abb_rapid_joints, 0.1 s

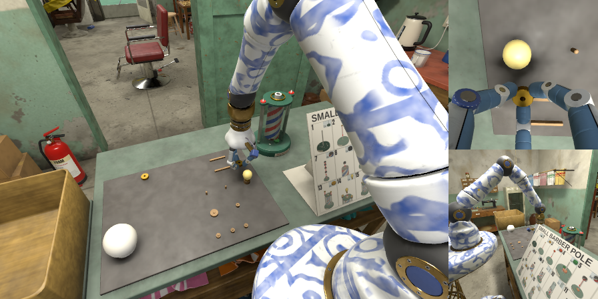R joints 5 45 -10 103 12 33 -68, 515 -100 58, -1 0 -100, 69 72 -1, 18, tips 0 -16 146, 14 8 145, -16 9 146. Torso joints 589. Base. Camera 113 249 589, 61 -44 -66, -59 -80 -1
MoveAbsJ [4.8,45.2,-9.8,102.8,12.0,33.3,-67.8], vmax, fine, tool0;
g_MoveTo 17.8;
Set_thumb [0.0,-16.3,145.9];
Set_index [14.1,7.7,145.2];
Set_middle [-15.9,9.3,145.6];
Set_torso [589.4];
Set_base [0.0,0.0,0.0];

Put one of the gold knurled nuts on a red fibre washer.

MoveAbsJ [6.7,38.3,-8.5,102.4,7.6,40.1,-74.7], vmax, fine, tool0;
g_MoveTo 3.4;
Set_thumb [0.0,-2.6,139.0];
Set_index [-2.4,-1.0,135.6];
Set_middle [1.5,-1.0,135.7];
Set_base [0.0,0.2,0.0];
